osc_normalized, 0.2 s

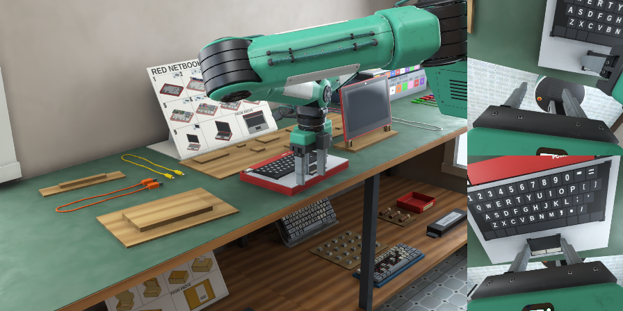R 445 151 38, -3 0 -100, 7 -100 0, 63. L 368 252 63, -1 0 -100, 6 -100 0, 74. Base. Camera -464 1255 582, 70 -63 -34, -68 -74 -3

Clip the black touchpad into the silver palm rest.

[0.005, 0.003, 0.077, 0.002, 0.004, -0.001, -0.32, 0.006, 0.003, -0.003, 0.000, 0.000, 0.000, -0.34, 0.000, 0.000, 0.000]
